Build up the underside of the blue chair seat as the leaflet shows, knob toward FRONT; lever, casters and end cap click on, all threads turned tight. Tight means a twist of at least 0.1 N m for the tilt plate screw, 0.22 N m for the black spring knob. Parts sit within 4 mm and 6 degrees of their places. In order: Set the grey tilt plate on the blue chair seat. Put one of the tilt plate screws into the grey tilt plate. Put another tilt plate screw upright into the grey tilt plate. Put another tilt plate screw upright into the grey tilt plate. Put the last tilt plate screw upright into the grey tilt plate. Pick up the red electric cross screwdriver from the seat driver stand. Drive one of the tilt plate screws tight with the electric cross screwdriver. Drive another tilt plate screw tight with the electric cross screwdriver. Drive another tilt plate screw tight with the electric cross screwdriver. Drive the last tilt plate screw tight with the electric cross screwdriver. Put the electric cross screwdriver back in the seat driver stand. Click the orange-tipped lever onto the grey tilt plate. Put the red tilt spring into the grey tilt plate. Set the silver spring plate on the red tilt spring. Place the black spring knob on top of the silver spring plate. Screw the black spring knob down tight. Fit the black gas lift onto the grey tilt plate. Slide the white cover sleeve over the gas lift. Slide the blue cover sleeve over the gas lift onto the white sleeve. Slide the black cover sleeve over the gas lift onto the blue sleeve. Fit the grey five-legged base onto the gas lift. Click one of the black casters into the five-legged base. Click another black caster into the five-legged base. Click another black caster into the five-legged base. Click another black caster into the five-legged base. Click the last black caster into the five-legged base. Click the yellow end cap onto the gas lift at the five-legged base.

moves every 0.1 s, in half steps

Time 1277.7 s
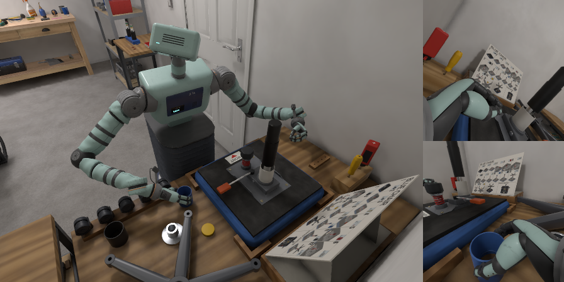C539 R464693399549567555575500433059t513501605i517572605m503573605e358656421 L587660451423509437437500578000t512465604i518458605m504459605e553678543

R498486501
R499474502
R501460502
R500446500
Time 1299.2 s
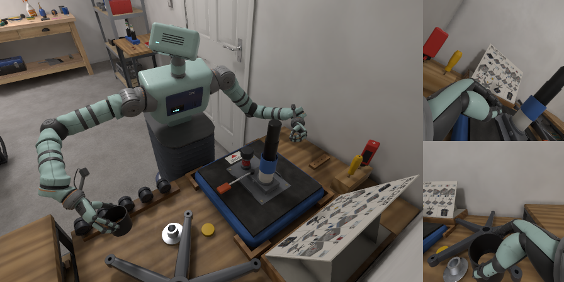C539 R419653350567569527539497408068t513499605i518582607m503577606e343621424 L587660451423509437437500578000t512466604i518458605m504459605e553678543

R576426521495484497500
R576430527496484499500
R575432532498486499500
R576436535498488499500
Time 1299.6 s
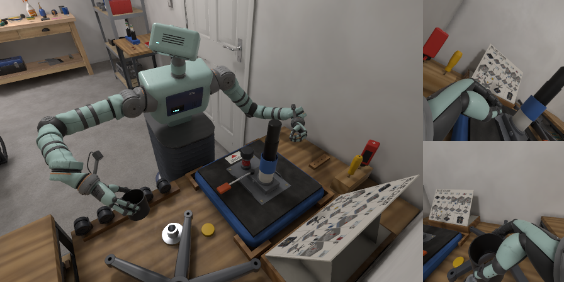C539 R434639355564570532549494413068t512499605i518581607m503577606e348614418 L587660451423509437437500578000t512466604i518458605m504459605e553678543

R577438539498488499500
R578438543500488500500
R580442543500488500500
R580444543500488500500
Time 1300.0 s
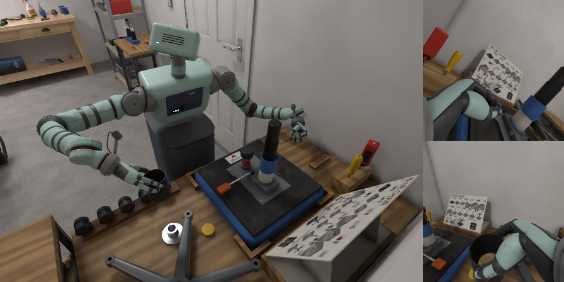C539 R453625365560570538558494419068t512499604i518581607m503577606e355610411 L587660451423509437437500578000t512466604i518458605m504459605e553678543

R582446544500490500500 Li499503499
R582448544500492500500
R584448544502492499500
R586450543502492501500 Li500503499
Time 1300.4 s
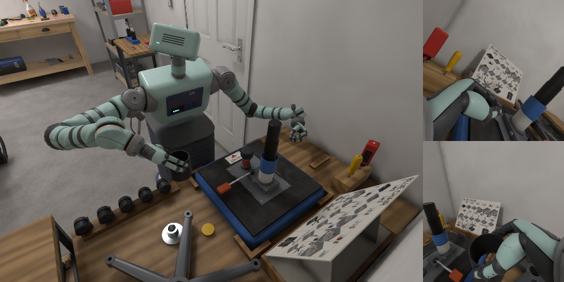C539 R472614375557570543564496423068t512499604i518581607m503577606e368611400 L587660451423509437437500578000t512466604i517458605m504459605e553678543

R586454543501492502500
R586458543500492500500
R588458541502494499500
R590460540502494501500
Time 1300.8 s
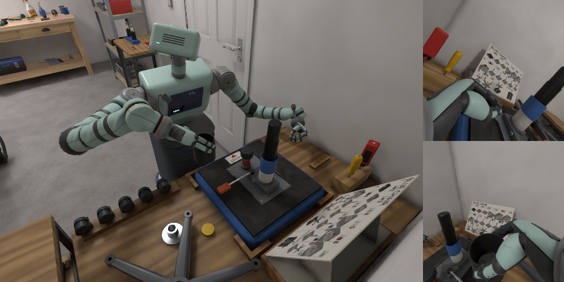C539 R492605384553571547568498427068t512499604i518581607m503577606e387608391 L587660451423509437437500578000t512466604i518458605m504459605e553678543

R590464542
R590466540500496500500
R591466538502494499500
R593470537502496499500
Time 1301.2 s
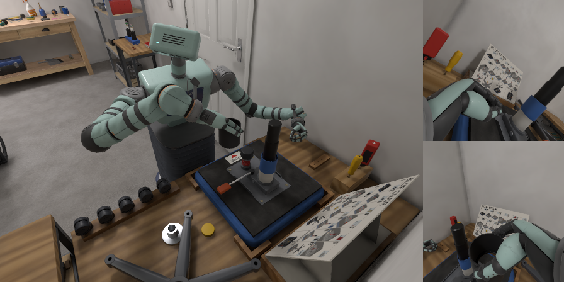C539 R513598393549571550571500430068t512499604i518581607m503577606e408603388 L587660451423509437437500578000t512466604i518458605m504459605e553678543

R593472537502498499500 Li500502499
R593474537502496501500
R592474535
R592474535502498499500
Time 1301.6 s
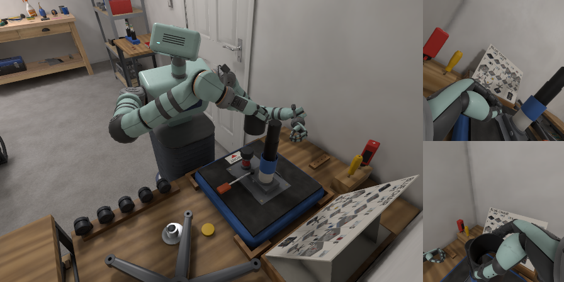C539 R534593401546572552573502432068t512499604i518581607m503577606e430596392 L587660451423509437437500578000t512466604i518458605m504459605e553678543

R588476534504498499500
R567480525504498499500
R543486515t501508501i499498500m501493499
R519492507
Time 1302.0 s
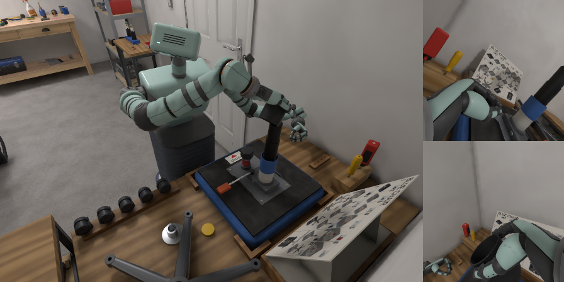C539 R549589407544571555575505434067t512499604i518580607m503577606e446592400 L587660451423509437437500578000t512466604i518458605m504459605e553678543

hold
R496496499499500498500
hold
Rt499509501
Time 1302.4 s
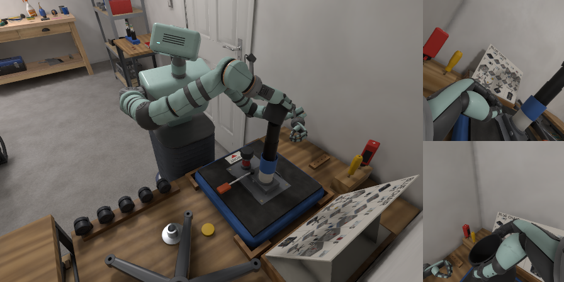C539 R551589408545571554575504434066t513499605i517579607m504577605e447592401 L587660451423509437437500578000t512466604i518458605m504459605e553678543

hold
hold
R494496500 Li499503499
Ri501499501
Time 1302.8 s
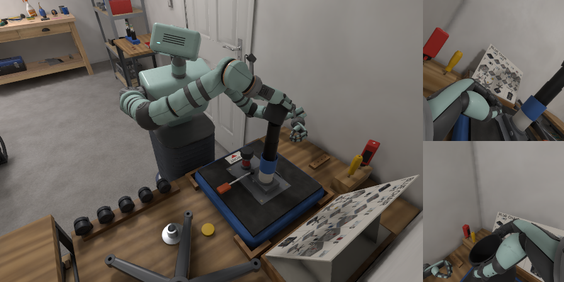C539 R551589408545571554575504433066t513500605i517579607m504577605e447592401 L587660451423509437437500578000t512466604i518458605m504459605e553678543

R494498500
hold
hold
Li500503499
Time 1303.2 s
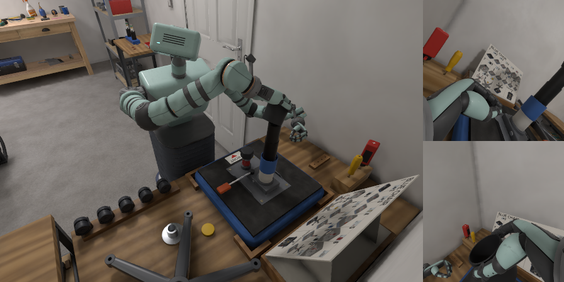C539 R550589407545571554575504433066t513500605i518580607m504577605e447592400 L587660451423509437437500578000t512466604i517458605m504459605e553678543

R496498501505500495500
R494502502514500484500
R491504498522500475500
R491504498524500473500
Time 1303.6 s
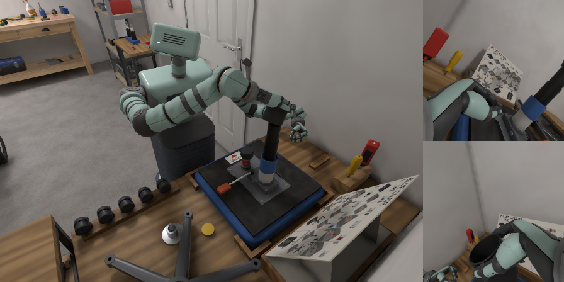C539 R550589408552560561575502434066t513500605i518580607m504577605e443598397 L587660451423509437437500578000t512466604i518458605m504459605e553678543

R493506498522500475500
R496506499522500475500
R494506502524500473500 Li500502499
R494506500524500473500
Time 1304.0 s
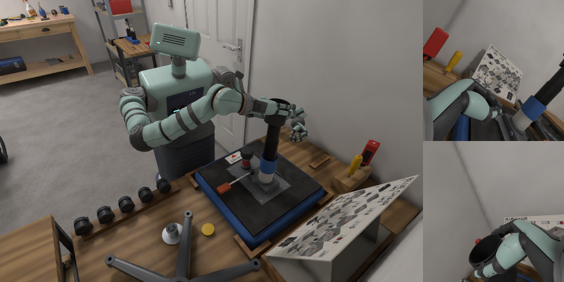C539 R550591407562537569575499434066t513500605i518580607m504577605e439610394 L587660451423509437437500578000t512466604i518458605m504459605e553678543

R494510500518498481500
R494516502508498492500
R497526503
R499536502
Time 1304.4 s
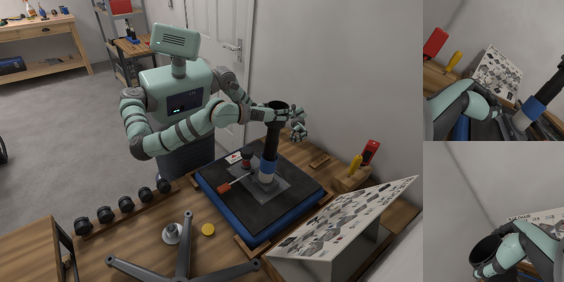C539 R549594407564526572575498434066t513500605i518580607m504577605e438619393 L587660451423509437437500578000t512466604i518458605m504459605e553678543

R496552501
R496566501
R496572501
R496574501
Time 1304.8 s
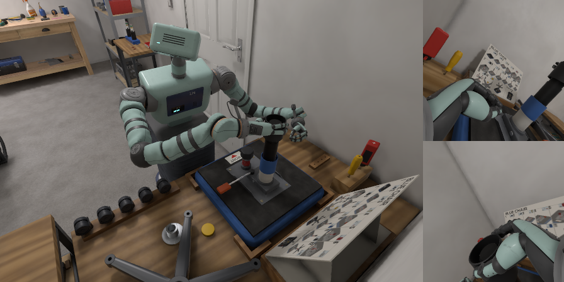C539 R549609407564526572575498434066t513500605i518580607m504577605e435628394 L587660451423509437437500578000t512466604i518458605m504459605e553678543

R497574503
R497574503
R499562502 Li499503499
R498544501
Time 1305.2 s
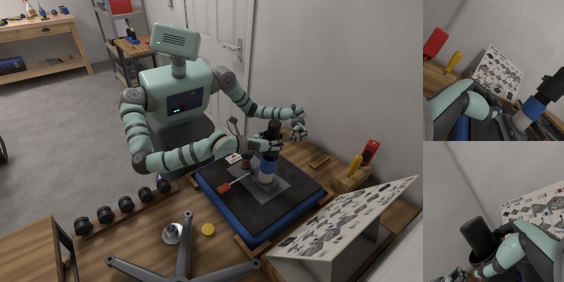C539 R549624407564526572575498434066t513500605i518580607m504577605e434639396 L587660451423509437437500578000t512466604i518458605m504459605e553678543

R496526501
hold
R497498503
Li500503499
hold
